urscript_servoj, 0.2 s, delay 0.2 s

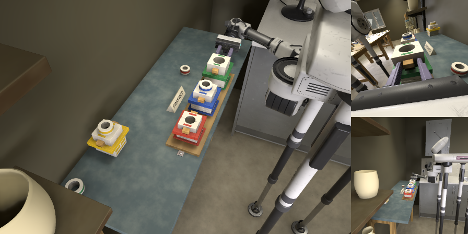R joints 102 76 -86 81 -25 112 -92, 525 -294 107, -1 98 -17, 100 1 0, 40. Torso joints 670. Base. Camera 312 718 830, 27 -61 -74, -92 -40 0
servoj([1.7754, 1.3214, -1.4961, 1.4119, -0.4323, 1.9531, -1.6106])
rq_move(162)
set_torso([0.670])
set_base([0.000, 0.000, 0.0000])

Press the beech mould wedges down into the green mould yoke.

servoj([1.7632, 1.3869, -1.4054, 1.4219, -0.4626, 1.9771, -1.6745])
rq_move(73)
set_base([0.000, 0.000, -0.0003])
